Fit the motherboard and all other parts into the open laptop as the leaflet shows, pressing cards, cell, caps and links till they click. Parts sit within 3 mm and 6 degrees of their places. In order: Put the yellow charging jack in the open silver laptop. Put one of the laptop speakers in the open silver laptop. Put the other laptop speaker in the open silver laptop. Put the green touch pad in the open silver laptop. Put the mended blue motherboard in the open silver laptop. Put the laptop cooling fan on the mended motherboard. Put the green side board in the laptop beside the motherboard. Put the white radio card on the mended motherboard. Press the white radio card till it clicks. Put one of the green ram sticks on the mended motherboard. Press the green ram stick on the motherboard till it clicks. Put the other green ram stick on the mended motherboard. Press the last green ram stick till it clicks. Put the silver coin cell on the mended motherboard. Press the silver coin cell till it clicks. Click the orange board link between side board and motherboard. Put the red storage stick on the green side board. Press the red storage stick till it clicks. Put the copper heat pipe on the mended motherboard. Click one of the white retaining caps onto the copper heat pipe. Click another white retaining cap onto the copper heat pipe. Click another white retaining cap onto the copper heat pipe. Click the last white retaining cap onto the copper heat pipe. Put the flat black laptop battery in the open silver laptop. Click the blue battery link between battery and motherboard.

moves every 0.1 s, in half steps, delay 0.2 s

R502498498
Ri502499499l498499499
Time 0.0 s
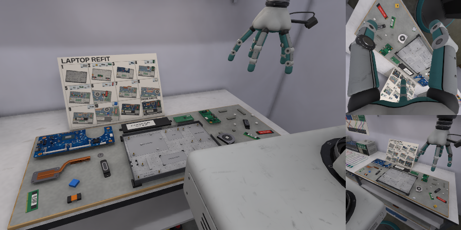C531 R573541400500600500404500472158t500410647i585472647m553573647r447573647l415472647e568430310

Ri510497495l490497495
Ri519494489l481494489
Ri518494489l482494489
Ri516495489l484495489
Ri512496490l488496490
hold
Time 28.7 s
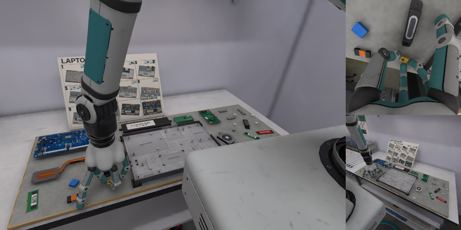C531 R461619345500600500597500476023t500481647i595470643m513517647r490514644l407470643e503466321

Rt500498500i514495490r498503502l485495490
Ri512496491r498502501l488496492
Rl492498494
Ri505498496
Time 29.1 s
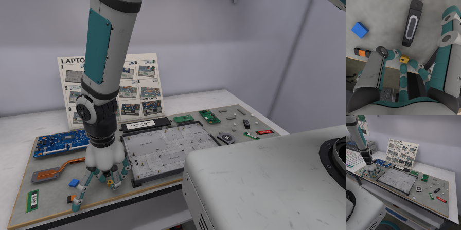C531 R461619345500600500597500476029t500477647i606466635m513519647r488517646l394465635e503466321

R502496498l498499498
R502492498
R502486498
R502478498i501500499
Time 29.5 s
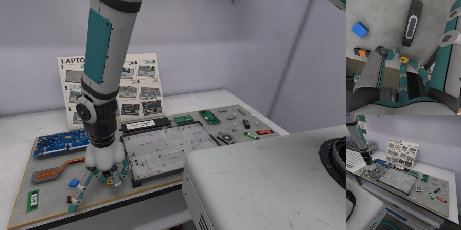C531 R461619345500600500597500476030t500477647i612463630m513519647r487518646l388464630e503466321

R502470500
R500466500
R502472498
R502480498
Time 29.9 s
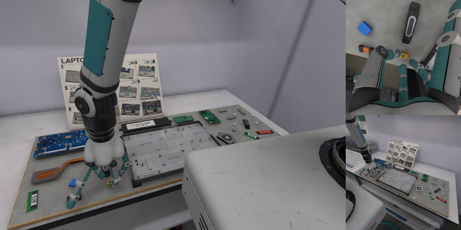C531 R461614345499600500597501476030t500477647i611464631m513519647r487518646l388463629e505463320

R502488498
hold
hold
hold
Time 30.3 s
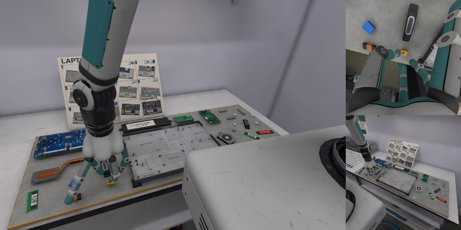C531 R461611345500600500597500476030t500477647i611464631m513519647r487518646l388463629e507460319

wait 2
R504500501500488500500
R504502501500474500500
R504502499500468500500
R504502499500466500500
R506504499500466500500
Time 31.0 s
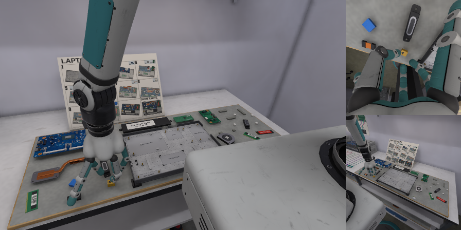C531 R462611345500600500599500484030t500477647i611464631m513519647r487518646l388463629e506460319

R504504499500468500500
R504508499500470500500
R504514499500472500500
R504520499500478500500
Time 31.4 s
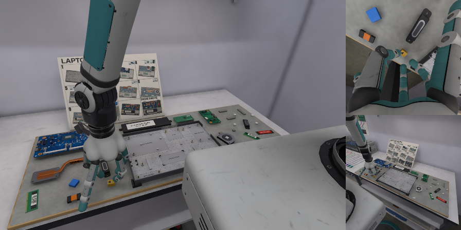C531 R462612345500600500600500509030t500477647i611464631m513519647r487518646l388463629e506461320

R504522499500484500500
R502520498500492500500
R502518500
R502512500
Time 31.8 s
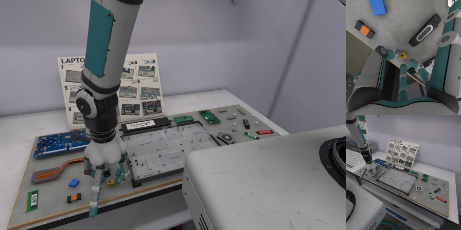C531 R462616345500600500597500526030t500477647i611464631m513519647r487518646l388463629e504464321

R502506498
R502502498
hold
hold
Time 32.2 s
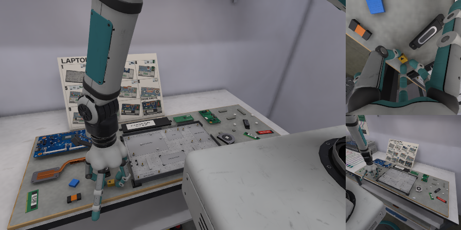C531 R463620345500600500596500527030t500477647i611464631m513519647r487518646l388463629e503466322

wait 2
Rt500504500m498497500r501498501
Rt500505500m497496500r502497501
Rt500505500m497496500r503496500
Rt500505500m497495500r504495500
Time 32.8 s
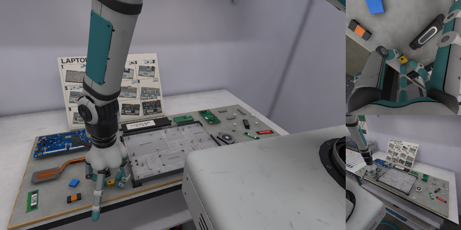C531 R463620345500600500596500527027t500479647i611464631m513518647r487518647l388463629e503466322

Rm498497500r502497500
Rt500503498i501500499m498497498r502497498l501501501
Rt500506496i498501502m497495496r504495496l505502504
Rt500507495i494502505m496494495r504494495l506502505
